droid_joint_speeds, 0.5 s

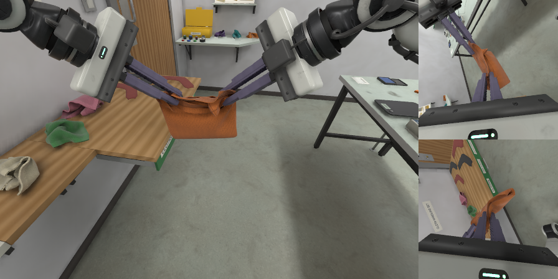R joints 95 44 -68 107 -86 66 -62, 516 -41 1067, 40 62 -68, -63 -36 -69, 11. L joints 82 45 -50 109 90 -77 -64, 515 78 1068, 41 -61 -68, -63 35 -70, 9. Torso joints 271. Base. Head 0 40. Camera 154 0 1249, 76 0 -64, 0 -100 0

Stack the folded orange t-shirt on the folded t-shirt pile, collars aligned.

[0.00, 0.00, 0.00, 0.00, 0.00, 0.00, 0.00, 0.95, 0.00, 0.00, 0.00, 0.00, 0.00, 0.00, 0.00, 0.96, 0.000, 0.040, 0.001, 0.234, 0.00, 0.00]
